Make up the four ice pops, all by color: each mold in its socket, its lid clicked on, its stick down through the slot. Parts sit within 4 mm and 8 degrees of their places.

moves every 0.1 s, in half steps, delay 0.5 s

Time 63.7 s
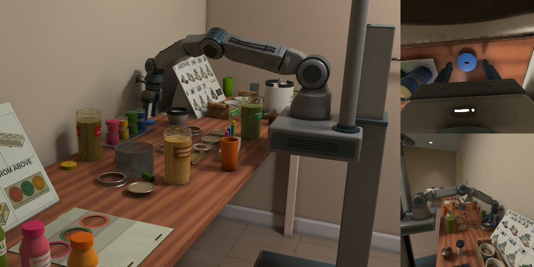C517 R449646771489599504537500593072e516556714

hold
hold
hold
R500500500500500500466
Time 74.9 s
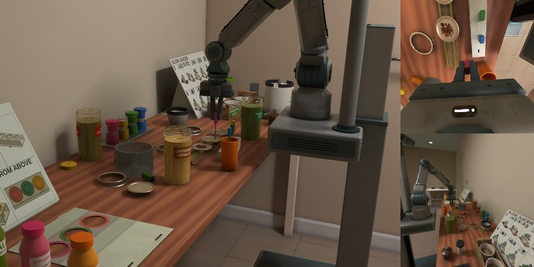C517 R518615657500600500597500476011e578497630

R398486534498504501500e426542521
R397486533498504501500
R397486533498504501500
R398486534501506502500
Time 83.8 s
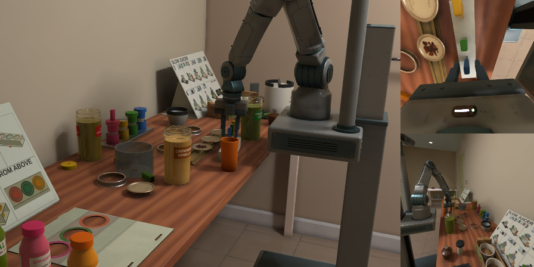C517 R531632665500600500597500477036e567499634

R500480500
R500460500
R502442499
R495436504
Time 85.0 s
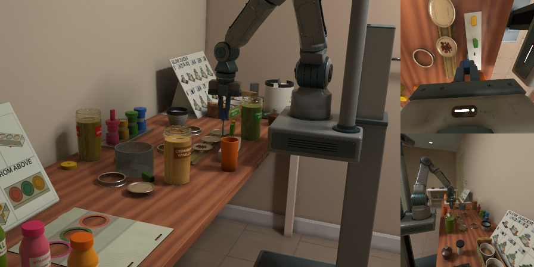C517 R523616672500600500597500475011e576493638

R421486564501504502500e431534524
R421486564500504500500e432538529
R421488567498504501500e433540536
R422488569498504501500
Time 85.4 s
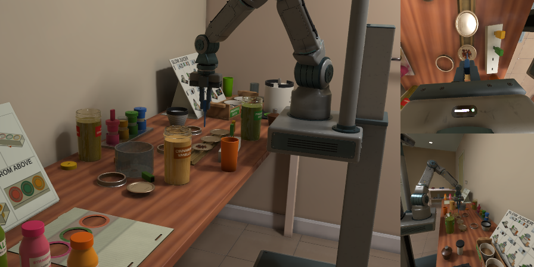C517 R507612686501600500596499472011e562499641

R422486566501504502500
R422486566501504502500
R422488566500504500500
R421488567500504500500
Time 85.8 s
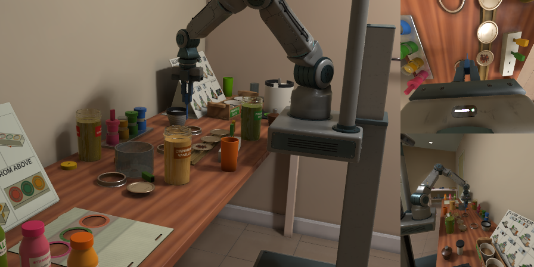C517 R490609700501600500595499470011e547506646

R421490567500504503500
R422490566500504503500e450558568
R422494566
R424498562501504502500
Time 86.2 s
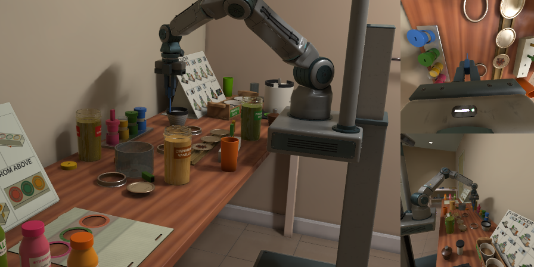C517 R473606714501600500594499467011e533515656

R441504550
R457508536
R477510517
R493508504
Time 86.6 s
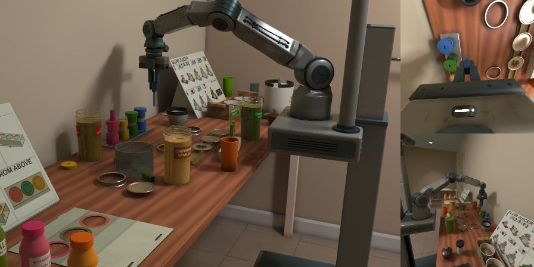C517 R456604729501600500593499464011e522526670

hold
hold
hold
R494502502
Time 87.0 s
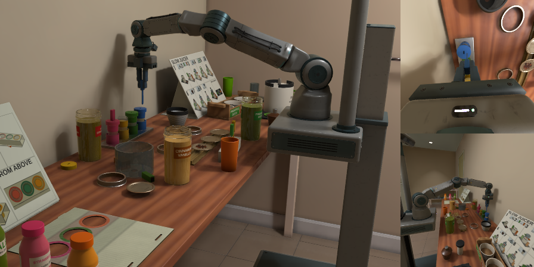C517 R444605739500600500593500462011e516538686

R490506503
R490512503
R496516501
R500516500500502500500
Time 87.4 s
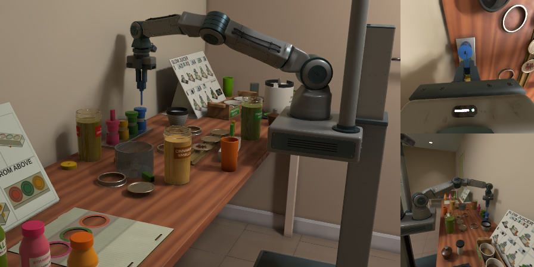C517 R444606739500600500593500462011e515539687

R500516500
R500512500
hold
hold
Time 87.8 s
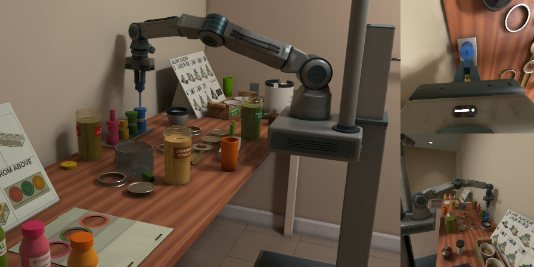C517 R442608739500600500593500463011e515542689

hold
R500522500
R500544500
R500556500
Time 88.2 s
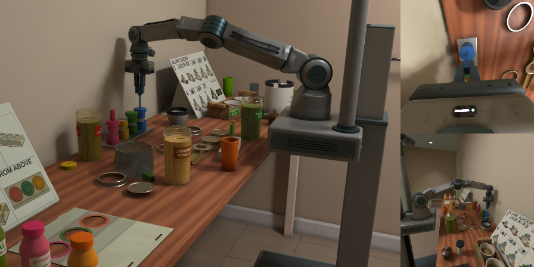C517 R442611739500600500592500462011e514543689

R500554500
R500542500
R500530500
R500514500
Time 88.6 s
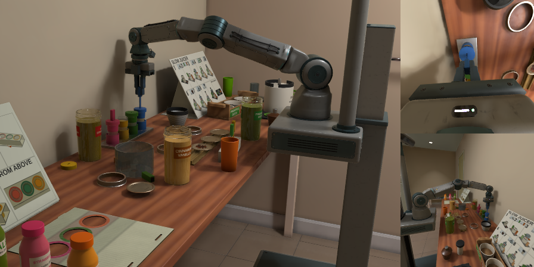C517 R442612739500600500592500462011e514543689

hold
hold
R500506500500500500517
hold
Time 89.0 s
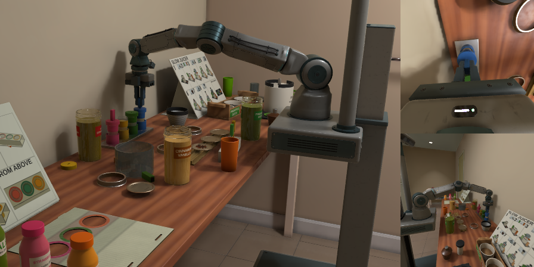C517 R442624739500600500592500462011e512548688

hold
hold
R501476502e500496497
R500440500
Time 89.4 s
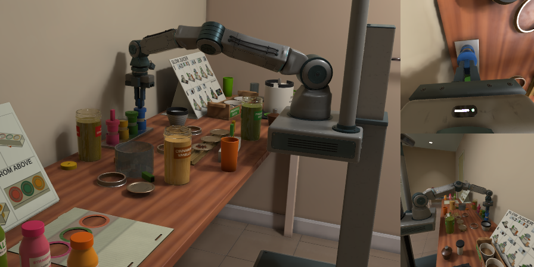C517 R442624739500600500592500462011e512548688

R512422511
R533432532
R551452554
R559464563
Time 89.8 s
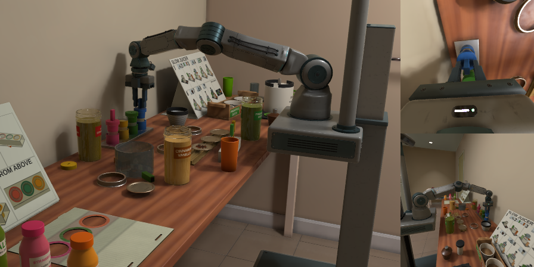C517 R442625739500600500592500462028e512549688

R564470566
R567474569e515470521
R567476569e514476522
R565480568
